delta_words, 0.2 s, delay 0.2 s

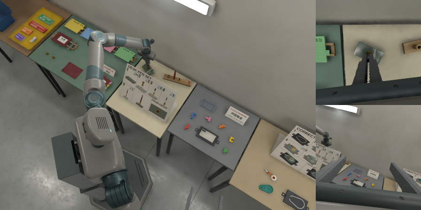R 258 1243 111, 29 7 95, 95 -11 -28, 128. L -41 1630 1117, 6 99 12, 91 0 -42, 6. Base. Camera 1738, 2 91 42, 100 -2 0

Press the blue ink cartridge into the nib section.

R right 1 away 3 tipaway 0 L down 2 tipnear 1 tipleft 1 close 6 B500500500
